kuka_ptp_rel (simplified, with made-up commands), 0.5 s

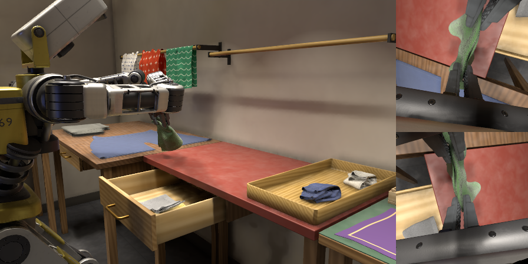R joints 87 0 -79 70 69 -74 -20, 547 121 925, 38 31 -87, 92 -7 38, 7. L joints 89 46 -80 93 79 -79 -49, 557 201 925, 36 -13 -92, -92 7 -38, 9. Torso joints 319. Base. Camera -187 -989 1130, 62 76 -18, 77 -64 -2

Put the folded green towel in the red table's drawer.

R: PTP_REL {A1 -1.95, A2 9.71, A3 0.61, A4 18.93, A5 -0.47, A6 -4.06, A7 8.75}
R: GRIP(4.5)
L: PTP_REL {A1 -0.48, A2 0.25, A3 0.25, A4 11.68, A5 -0.52, A6 -3.21, A7 11.37}
L: GRIP(4.1)
